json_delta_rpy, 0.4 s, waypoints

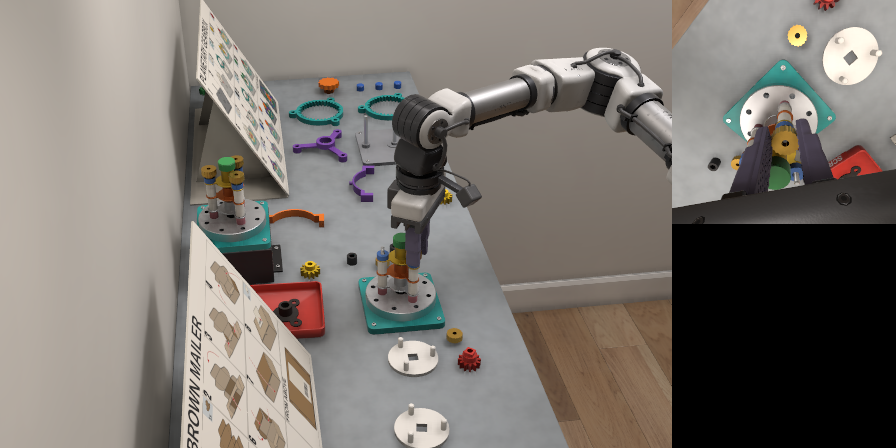R 655 -199 925, 1 0 -100, 52 85 0, 24. Base. Camera 900 930 1740, -9 -83 -55, -99 12 -3

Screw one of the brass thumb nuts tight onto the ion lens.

{"arm": {"position": {"x": 3.5, "y": 2.0, "z": -0.1}, "rotation": {"roll": 0.5, "pitch": 0.3, "yaw": -53.5}, "grip": 0.13}, "base": {"forward": -0.1, "left": 0.0, "turn_left": 0.0}}
